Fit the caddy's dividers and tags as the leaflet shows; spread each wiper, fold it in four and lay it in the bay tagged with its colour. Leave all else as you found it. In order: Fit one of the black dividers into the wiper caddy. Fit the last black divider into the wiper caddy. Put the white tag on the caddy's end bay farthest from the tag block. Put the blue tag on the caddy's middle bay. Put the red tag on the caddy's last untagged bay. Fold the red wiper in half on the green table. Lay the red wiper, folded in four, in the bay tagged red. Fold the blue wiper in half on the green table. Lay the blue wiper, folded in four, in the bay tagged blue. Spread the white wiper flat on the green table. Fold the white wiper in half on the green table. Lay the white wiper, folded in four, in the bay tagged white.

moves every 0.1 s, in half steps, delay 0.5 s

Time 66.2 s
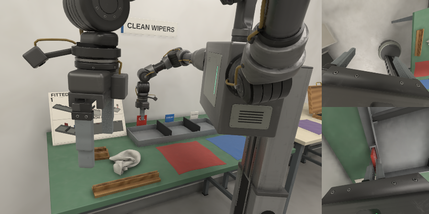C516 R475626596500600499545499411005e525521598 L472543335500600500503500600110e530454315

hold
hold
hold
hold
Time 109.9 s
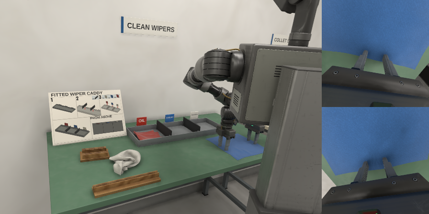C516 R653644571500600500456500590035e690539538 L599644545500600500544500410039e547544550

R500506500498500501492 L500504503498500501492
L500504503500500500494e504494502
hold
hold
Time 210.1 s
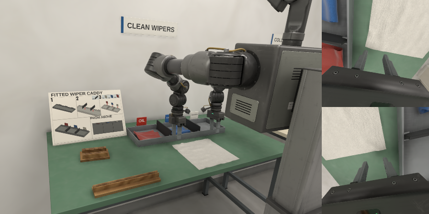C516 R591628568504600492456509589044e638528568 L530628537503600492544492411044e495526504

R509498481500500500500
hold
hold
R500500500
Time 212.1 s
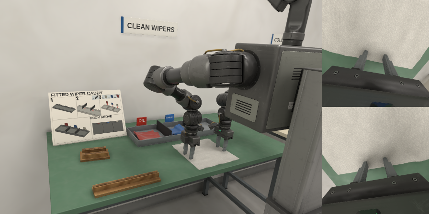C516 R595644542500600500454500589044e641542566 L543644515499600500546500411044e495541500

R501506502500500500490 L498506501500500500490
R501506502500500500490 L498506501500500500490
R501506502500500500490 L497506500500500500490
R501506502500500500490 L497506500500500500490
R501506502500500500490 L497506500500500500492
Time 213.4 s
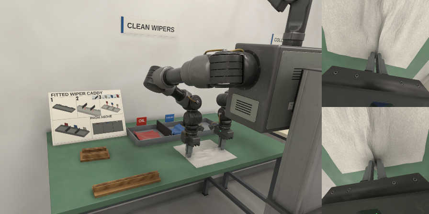C516 R595644542500600500454500589010e640543565 L543644515500600500546500411006e495541500

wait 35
R500504503 L498504501
L498502501
R500502503 L498500501
R500498503 L498498501500500500495
R504484502 L502482499500498500500
R510462503500498500500 L508462497
R512432503e512446516 L515432497500498500500e499448513
R516410501500496500500e514428519 L519410496500496500500e502430516
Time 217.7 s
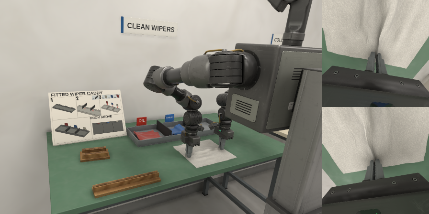C516 R595644541500600500454500589003e640543565 L543644515500600500546500411006e495541500

R518400501500494500500e520422518 L524400492500494500500e506424518
R524400502500494500500e526422516 L529400492500494500500e513426518
R535408504499492498500e537426513 L543408488500492500500e529432526
R547420508499488498500 L561420485498488501500
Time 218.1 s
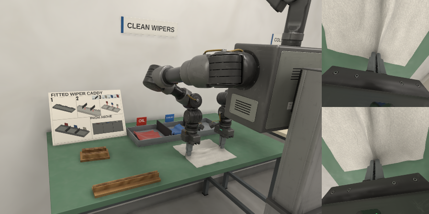C516 R596641542500600500453500588003e642540566 L544641515500600500547500412002e494539501

R563436509499482498500 L585436481498482501500e579444544
R576454509500480500500 L601454476498480501500e602446549
R586474509500478500500 L613474475500478500500e618464548
R589490510500476500500 L619488473499476498500
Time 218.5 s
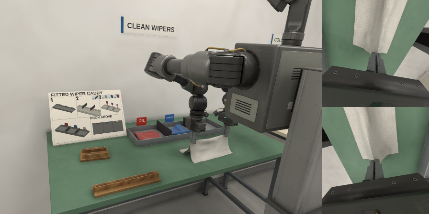C516 R599622542499600501450499587003e646525570 L548621513500600501550501413002e496524504

R583498512499476498500 L614498477499476498500
R569508514499478498500 L600506482499478498500
R535524524498484497500 L559524499499482498500
R497540534496490495500 L512540521498490497500
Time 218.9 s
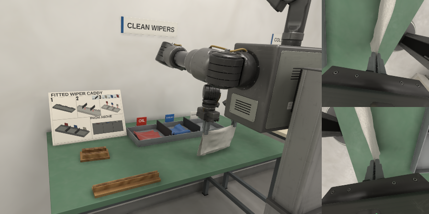C516 R611608544500600501441500581003e658513572 L564608509499600500559501419002e510512512

R463546544495496494500 L469548540497496492500
R440542551495498494500 L443544551496498491500
R431540555495500494500e430518502 L433542554494498492500
R436542554494500492500 L434542553494500492500
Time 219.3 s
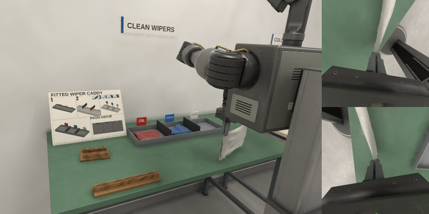C516 R628607546500600500429500570003e676513572 L587607504499600499571500430002e534512519

R442548552493500490500 L440548551493500490500
R444556548490500490500 L442556549490500490500
R444560548490500490500 L444562548490500490500
R447562546493502490500 L447562546492500489500
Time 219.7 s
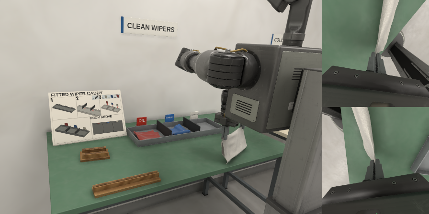C516 R623615555504600497425505566003e672519572 L584615511503600497574496433002e528520518

R453562541493502490500 L453560541492500489500
R460556534493500490500 L460554534493500490500
R470544527495500494500 L470544524495500494500
R478532521498500497519 L479532518496500495520
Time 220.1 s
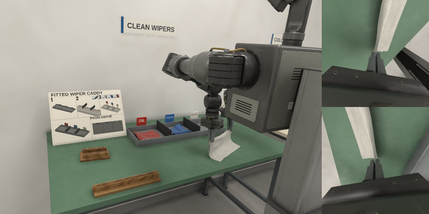C516 R611625565510599491426514566003e655524572 L572625522509599491574487434002e514527513

R488518511499500498500 L490518510
L498506504
hold
hold
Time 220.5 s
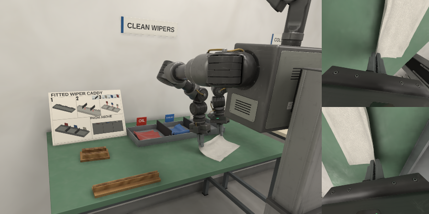C516 R601638574517597484428524565003e636535566 L562637530517597484572477435002e510535510

hold
R498496501 L498498501
R492478506 L495486504
R485458506503504500522 L489472508
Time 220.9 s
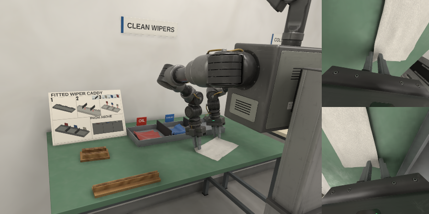C516 R598642577519597482428526564022e627539561 L559642533519597482572474435021e511538510

R479442485507518503500 L481458511503506500500
R479440458513532508500 L471450514508516501522
R484450430517544513500e580468536 L459448512516534501500
R487462411519552516500e577486528 L453450510522550504500
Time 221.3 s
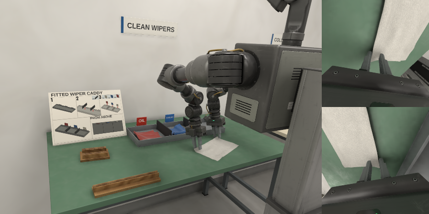C516 R598642577519597483428526564022e628539562 L559642533519597483572474435022e511538510

R488470398516558518500e563502519 L451458508525564504500e474436494
R481472395513562518510 L457468506525572507516
R472478397511566515500e502510499 L469478508520578508500
R464488400507570513500e463500490 L481486511515578507500
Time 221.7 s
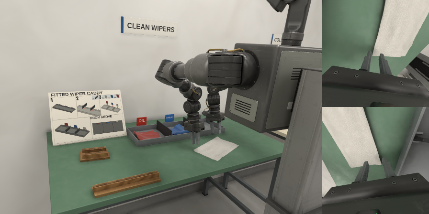C516 R594632574515598485435521573044e633532565 L555634535518597484569476431022e507532510

R452494404504574509500e428494478 L492490513509578506500
R446500408502576506500e412496470 L501494514506578505500e520490510
R447504417501570504500e413508465 L507498513504568505500e521500512
R455504434499558506500e431514466 L507502510502552503500
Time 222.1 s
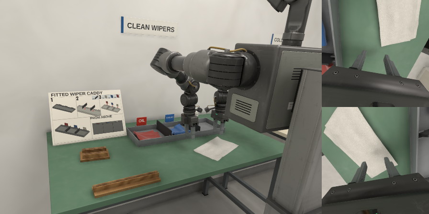C516 R591625555499600495467504594054e646531569 L546625537510599495534491406053e502520508

R471502460500536503500e460514479 L505502506501530502500
Re483506490
L501500502500502500500
hold
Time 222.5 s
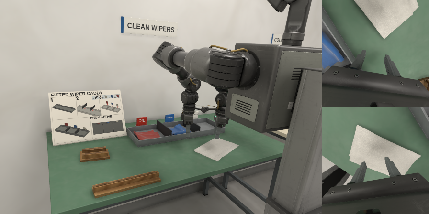C516 R582623535492600502517499599054e633531566 L544623540505600499480500402053e505514510

hold
B500500496
B500500483
R503500500 B500500464
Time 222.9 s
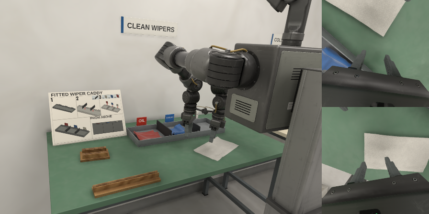C516 R575624526491599505543500590054e623533561 L545623541503600499456500410053e507514511

R506500501498502501500 L506498501 B500500449
R507500503 L507498503 B500500441
B500500439
L500500500 B500500444
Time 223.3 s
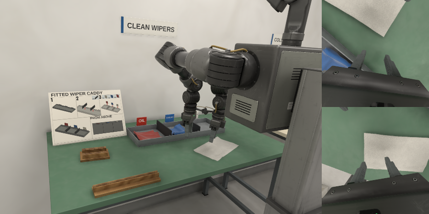C516 R576624526491599505544500590054e624533561 L545624542503600499456500410053e508514511

L499500498 B500500458
B500500474
L496500498 B500500491
R496500498 L494500499
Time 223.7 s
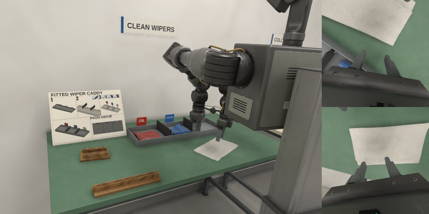C516 R589624531491599506556500583054e642533558 L561623550503600498444500417053e519514525

hold
hold
hold
hold
